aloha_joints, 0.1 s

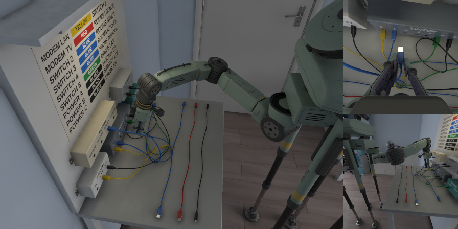R joints 46 101 -77 97 91 -90 46, 796 40 134, 27 3 -96, 12 -99 0, 14. Torso joints 602. Base. Camera 530 758 894, 12 -74 -67, -99 -16 0
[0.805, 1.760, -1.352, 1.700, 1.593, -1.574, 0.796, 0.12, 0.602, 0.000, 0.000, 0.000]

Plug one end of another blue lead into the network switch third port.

[0.780, 1.724, -1.422, 1.669, 1.529, -1.532, 0.876, 0.00, 0.602, 0.000, 0.000, 0.000]
